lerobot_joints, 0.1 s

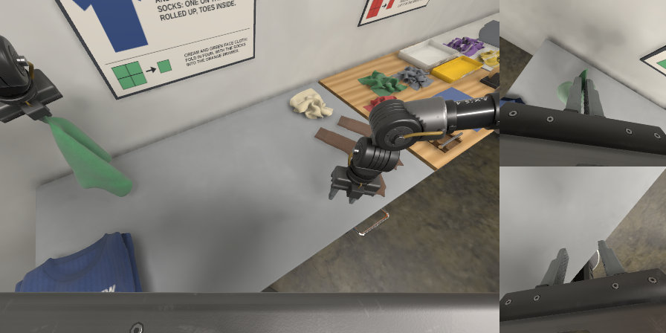R joints 96 40 -121 121 -64 -10 0, 421 -280 957, -1 0 -100, -23 -97 0, 50. L joints 138 49 -139 120 -80 -14 21, 514 493 1203, 39 46 -80, 76 -65 0, 6. Torso joints 849. Base. Head 0 54. Camera 123 0 1535, 58 0 -81, 0 -100 0
{"right_j1.pos": 95.6, "right_j2.pos": 40.3, "right_j3.pos": -121.2, "right_j4.pos": 120.9, "right_j5.pos": -63.7, "right_j6.pos": -9.6, "right_j7.pos": 0.3, "right_grip.pos": 45, "left_j1.pos": 137.8, "left_j2.pos": 48.8, "left_j3.pos": -139.0, "left_j4.pos": 120.4, "left_j5.pos": -80.2, "left_j6.pos": -14.2, "left_j7.pos": 21.2, "left_grip.pos": 6, "t1.pos": 849.2, "forward.pos": 0.0, "left.pos": 0.0, "turn_left.pos": 0.0, "pan.pos": 0.1, "tilt.pos": 54.4}

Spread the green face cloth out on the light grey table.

{"right_j1.pos": 95.4, "right_j2.pos": 40.2, "right_j3.pos": -121.2, "right_j4.pos": 120.8, "right_j5.pos": -63.6, "right_j6.pos": -9.8, "right_j7.pos": 0.3, "right_grip.pos": 45, "left_j1.pos": 138.3, "left_j2.pos": 43.9, "left_j3.pos": -135.9, "left_j4.pos": 121.7, "left_j5.pos": -79.0, "left_j6.pos": -11.6, "left_j7.pos": 21.7, "left_grip.pos": 6, "t1.pos": 850.7, "forward.pos": 0.0, "left.pos": 0.0, "turn_left.pos": 0.0, "pan.pos": 0.1, "tilt.pos": 54.4}
